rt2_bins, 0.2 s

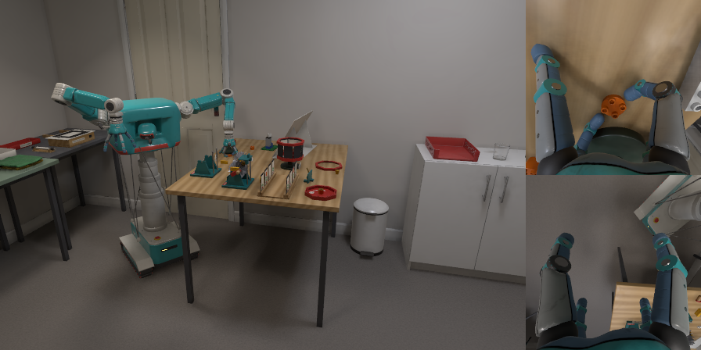R 474 -278 224, -1 0 -100, 0 100 0, 126, tips 0 -73 123, 72 0 123, 0 72 123, -72 0 123. L 303 464 -1, 0 0 -100, 26 -97 0, 41, tips 0 27 111, 92 0 112, 0 -27 111, -94 0 111. Base. Camera 2324 -721 714, -76 55 -34, 59 81 0

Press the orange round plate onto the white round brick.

0 128 128 128 128 128 128 0 128 128 128 128 128 128 128 128 128 128 128 128 128 128 128 128 128 128 170 128 128 128 129 128 127 128 128 128 128 128 128 128 128 128
